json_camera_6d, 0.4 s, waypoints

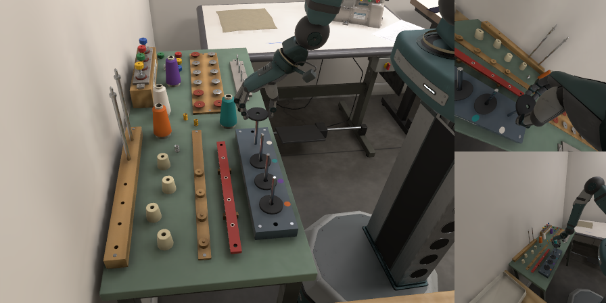R 79 -100 925, 2 76 65, -100 -1 5, 48, tips 14 15 126, 24 77 126, 3 79 125. Base. Camera 1513, 0 -74 -67
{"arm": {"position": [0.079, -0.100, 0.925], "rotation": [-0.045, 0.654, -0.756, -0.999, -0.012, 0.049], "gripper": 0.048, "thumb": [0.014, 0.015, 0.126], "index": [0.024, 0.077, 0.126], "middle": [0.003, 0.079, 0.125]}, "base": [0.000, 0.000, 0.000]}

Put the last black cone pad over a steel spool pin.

{"arm": {"position": [0.079, -0.078, 0.945], "rotation": [-0.038, 0.658, -0.752, -0.999, -0.009, 0.043], "gripper": 0.033, "thumb": [0.014, 0.027, 0.125], "index": [0.024, 0.072, 0.125], "middle": [0.003, 0.073, 0.123]}, "base": [0.000, 0.000, 0.000]}
